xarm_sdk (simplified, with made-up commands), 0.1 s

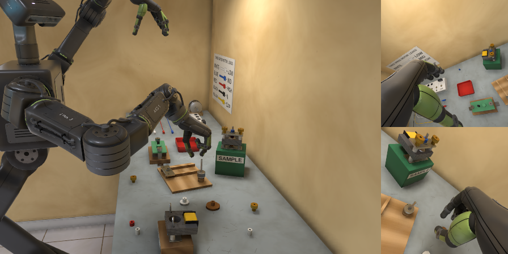R 520 -230 147, 3 0 -100, 99 -11 3, 9, tips 16 27 123, 16 60 124, 6 44 74, -10 41 65, -21 39 59. L 424 57 515, 0 1 -100, -99 -14 0, 96, tips 15 12 123, 21 -106 124, 4 -106 125, -13 -107 122, -28 -104 102. Base. Camera 234 -1060 530, 28 91 -32, 96 -29 2
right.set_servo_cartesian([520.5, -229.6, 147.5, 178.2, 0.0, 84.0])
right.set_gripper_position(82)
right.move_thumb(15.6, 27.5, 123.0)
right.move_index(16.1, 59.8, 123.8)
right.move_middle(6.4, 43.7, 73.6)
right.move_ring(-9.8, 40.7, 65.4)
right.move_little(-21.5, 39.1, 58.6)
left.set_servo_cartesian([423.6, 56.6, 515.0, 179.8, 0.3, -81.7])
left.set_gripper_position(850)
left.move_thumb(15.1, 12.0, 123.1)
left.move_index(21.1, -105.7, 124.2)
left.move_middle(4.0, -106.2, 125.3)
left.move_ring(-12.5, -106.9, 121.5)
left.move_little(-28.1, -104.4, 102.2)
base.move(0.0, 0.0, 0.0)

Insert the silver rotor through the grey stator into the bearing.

right.set_servo_cartesian([544.3, -184.9, 137.7, 178.0, 0.0, 84.0])
right.set_gripper_position(0)
right.move_thumb(15.8, 32.2, 123.0)
right.move_index(16.0, 59.2, 123.4)
right.move_ring(-9.8, 40.7, 65.3)
right.move_little(-21.4, 39.1, 59.1)
left.set_servo_cartesian([423.6, 56.5, 514.9, 179.8, 0.3, -81.7])
base.move(0.0, 0.2, 0.0)
